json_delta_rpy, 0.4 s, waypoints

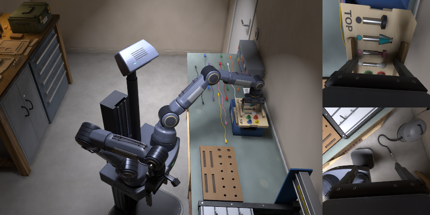R 312 -317 358, 0 0 -100, 0 -100 0, 110. L 435 623 158, 3 5 -100, 89 45 4, 105. Base. Camera 686 -892 1426, -39 64 -66, 85 52 0

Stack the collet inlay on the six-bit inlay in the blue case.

{"right": {"position": {"x": 0.3, "y": -0.9, "z": -0.3}, "rotation": {"roll": 0.0, "pitch": -0.1, "yaw": 0.0}}, "left": {"position": {"x": -21.8, "y": 38.8, "z": 0.9}, "rotation": {"roll": 0.2, "pitch": 0.0, "yaw": 0.1}, "grip": 0.99}}
